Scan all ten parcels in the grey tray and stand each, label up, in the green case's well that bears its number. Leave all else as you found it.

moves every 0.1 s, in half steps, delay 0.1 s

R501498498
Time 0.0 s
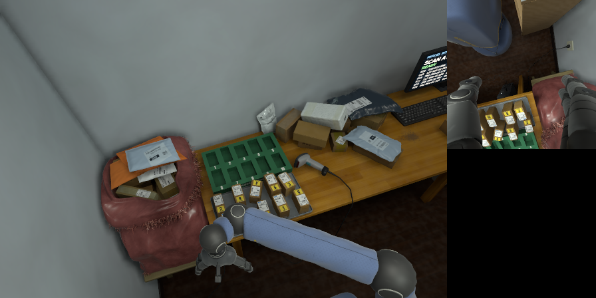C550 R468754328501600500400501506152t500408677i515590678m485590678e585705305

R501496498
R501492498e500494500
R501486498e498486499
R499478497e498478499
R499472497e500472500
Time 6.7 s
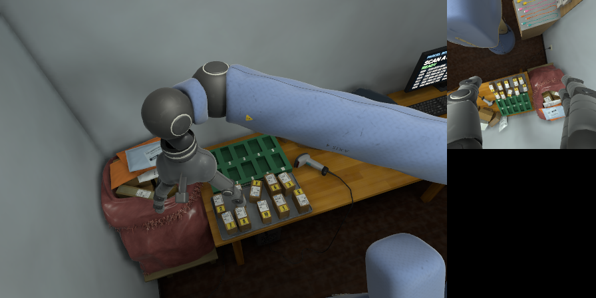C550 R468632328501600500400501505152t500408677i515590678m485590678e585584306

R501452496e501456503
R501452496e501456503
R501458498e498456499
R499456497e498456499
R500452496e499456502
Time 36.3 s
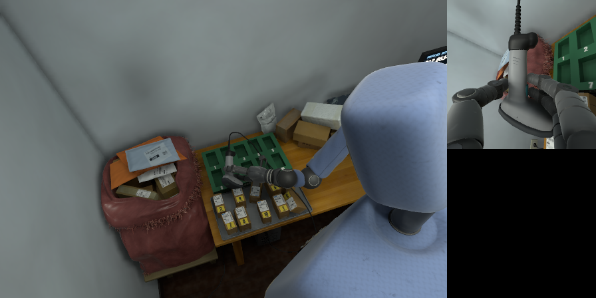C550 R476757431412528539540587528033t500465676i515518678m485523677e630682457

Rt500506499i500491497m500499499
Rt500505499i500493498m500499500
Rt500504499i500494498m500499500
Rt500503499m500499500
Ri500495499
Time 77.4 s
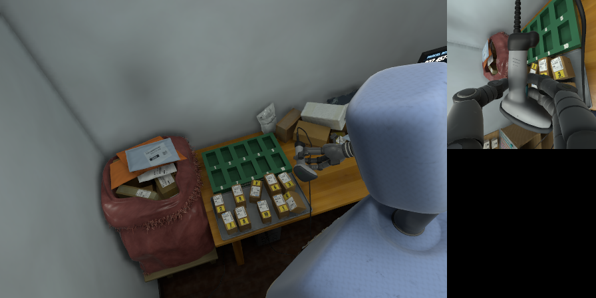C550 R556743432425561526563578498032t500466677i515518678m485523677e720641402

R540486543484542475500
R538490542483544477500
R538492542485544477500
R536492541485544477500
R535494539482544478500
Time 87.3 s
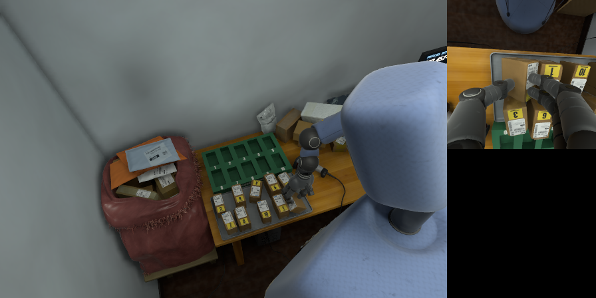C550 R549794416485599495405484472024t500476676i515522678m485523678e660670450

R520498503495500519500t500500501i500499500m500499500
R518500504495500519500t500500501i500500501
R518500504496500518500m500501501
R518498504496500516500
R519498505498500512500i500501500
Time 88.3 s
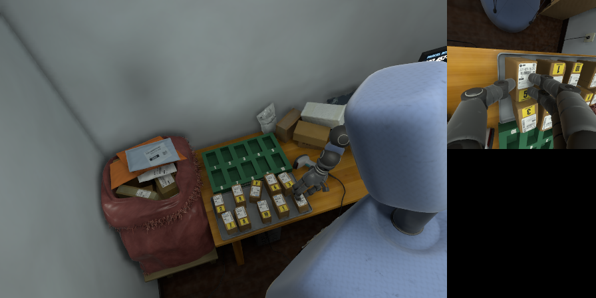C550 R558794419467594490410465473023t500477677i515522678m485523678e684664437

R515500501
R513498500501500496500
hold
R501498498
hold
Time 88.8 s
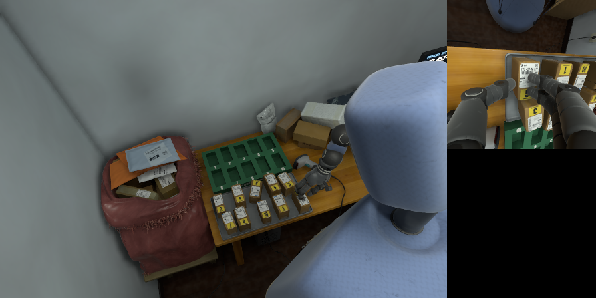C550 R561795419470595492409469473023t500477677i515522678m485522678e684664437

hold
R494496493501500492500t500496500i500504500m500503500
R489496489504500484500t500488500i500512500m500512500
R483494487506500479500t500483500i500517500m500517500
R482494485507500475500
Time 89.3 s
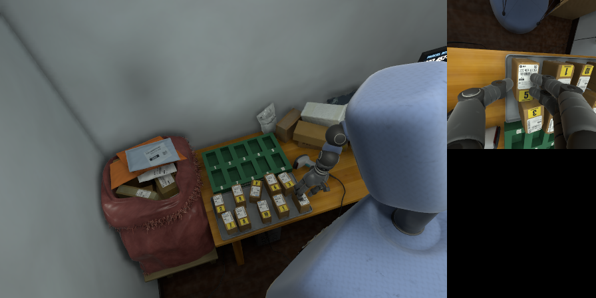C550 R559795418478597493407477472044t500466677i515532678m485532678e676666442

R480496484508500473500
R481498487508500473500
R485504488507500477500e400512546
R487514489505500481500
R492524493505500487500
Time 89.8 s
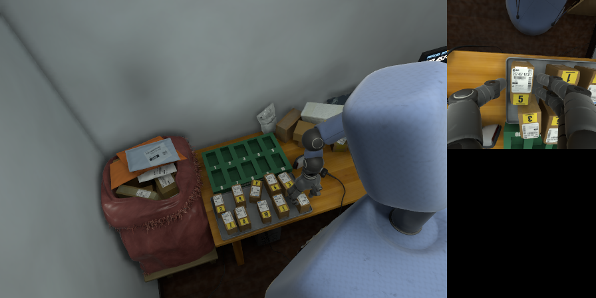C550 R556796415498600499404497472058t500459677i515539678m485540678e652670454

R497528497
R501526498
R501520498
R499508497
hold
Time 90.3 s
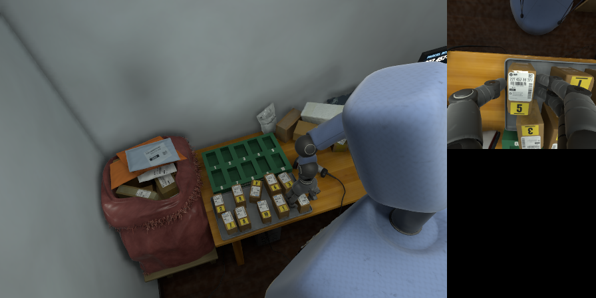C550 R556802415500600500404500472058t500459677i515539678m485540678e648674454

hold
R499498497
Rt500505500i500495500m500495500
hold
Rt500506500i500494500m500494500
Rt500506500i500494500m500494500
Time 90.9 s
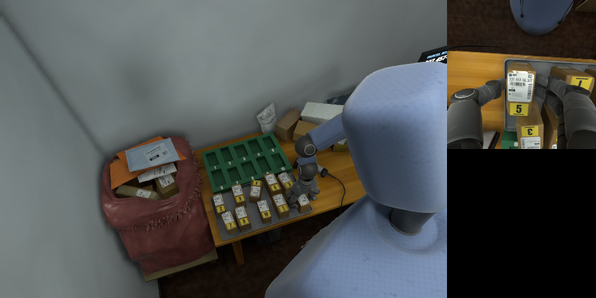C550 R556802415500600500404500472050t500463677i515535678m485536678e648675454

Rt500500499i500494500m500494500
Ri500499500m500494500
Rt500506499i500497499m500497499
Rt500515497i500493498m500494498
Rt500521495i500488497m500490497
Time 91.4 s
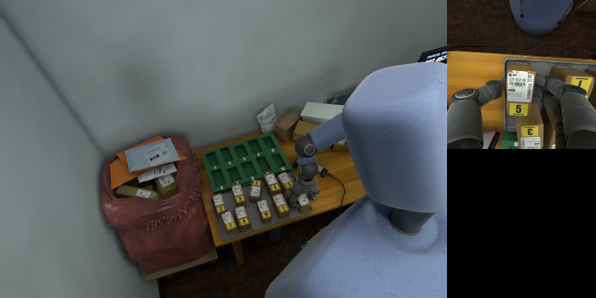C550 R556802415500600500404500472044t500464677i515531678m485531678e648675454

Rt500520494i500486496m500487496
Ri500485496m500486496
hold
R499494497
R499480497
R499460497
R499430497
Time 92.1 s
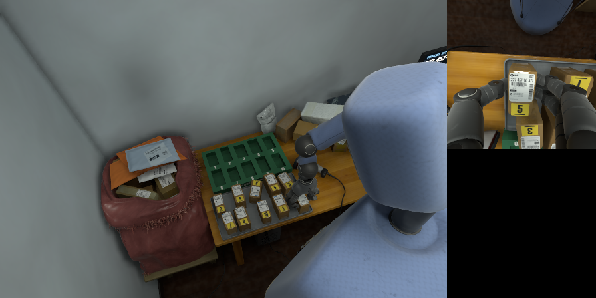C550 R556800415500600500404500472042t500467676i515532678m485532678e648673455

R498404499e514448509
R497388503e510434512
R494386511e508432512
R490388528e514432509
R484398549e517436506
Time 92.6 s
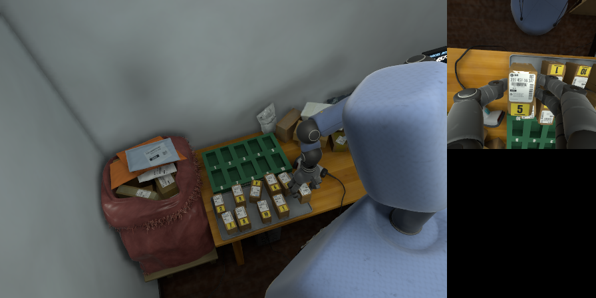C550 R555775417500600501404500472042t500467676i515532678m485532678e650657457

R476420576e511444504
R469448600e503460503
R466482615e497482503
R463508621e487490506
R464530619e469470514
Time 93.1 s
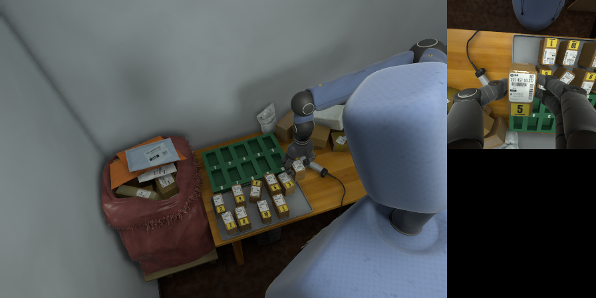C550 R548761441500600500404500472042t500467676i515532678m485532678e649648459

R464540619e454458519
R463540621e453478517
R464542619e459504512
R467544618e453518512
R467544618e444522513
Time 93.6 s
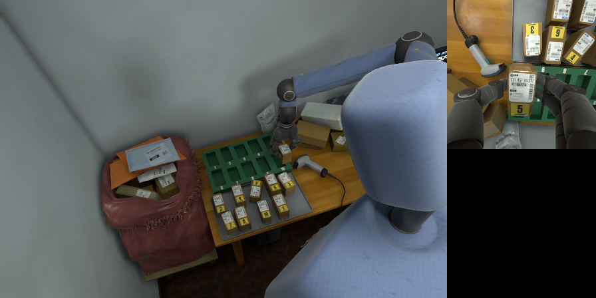C550 R539773473501600499404501472042t500467676i515532678m485532678e636644464

R466544620
R466544620
R467544611
R470542598
R481534563
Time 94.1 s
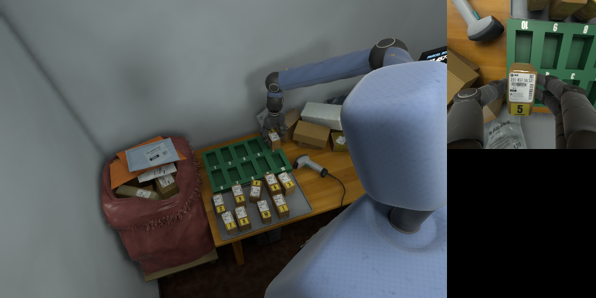C550 R530785504501600499404500472042t500467676i515532678m485532678e618651466

R490524526
R499516504
R498510499
hold
R498500499
